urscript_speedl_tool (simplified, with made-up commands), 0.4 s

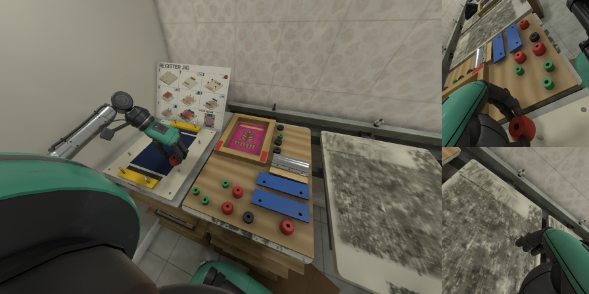R 510 330 88, 2 100 0, 50 -1 87, 96, tips 15 -12 123, 21 106 124, 4 106 125, -13 107 122, -28 104 102. L -183 386 339, 1 100 -1, -98 1 21, 30, tips 15 -25 124, 24 -70 125, 7 -70 125, -10 -42 57, -22 -42 51. Base. Head 30 38. Camera 1287, -3 71 71, 100 4 0

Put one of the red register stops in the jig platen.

right: speedl(in_tool([0.000, 0.000, 0.000, 0.00, 0.00, 0.00]), a=5)
right: rq_move(0)
right: set_thumb([0.000, 0.000, 0.000])
right: set_index([0.000, 0.000, 0.000])
right: set_middle([0.000, 0.000, 0.000])
right: set_ring([0.000, 0.000, 0.000])
right: set_little([0.000, 0.000, 0.000])
left: speedl(in_tool([-0.002, 0.004, 0.086, 0.00, 0.00, 0.00]), a=5)
left: rq_move(213)
left: set_thumb([0.000, 0.000, 0.000])
left: set_index([0.000, 0.000, 0.000])
left: set_middle([0.000, 0.000, 0.000])
left: set_ring([0.000, -0.003, -0.003])
left: set_little([0.000, 0.000, 0.000])
set_base([0.000, 0.000, 0.000])
set_head([0.00, 0.00])
